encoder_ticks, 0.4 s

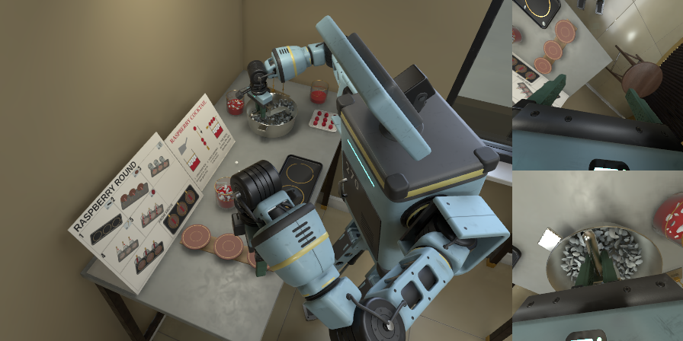R joints 105 107 -107 104 -97 82 -26, 229 -625 947, -11 -3 -99, 41 -91 -1, 15. L joints 115 35 -70 95 104 -116 65, 440 180 1248, 0 0 -100, 1 100 0, 110. Torso joints 499. Base. Camera 542 608 1970, -16 -66 -74, -98 22 1
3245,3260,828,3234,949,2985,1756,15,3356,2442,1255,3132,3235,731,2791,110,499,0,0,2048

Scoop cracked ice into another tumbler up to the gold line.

3211,3128,871,3195,915,3177,1835,0,3356,2443,1255,3132,3235,732,2791,110,499,0,0,2048
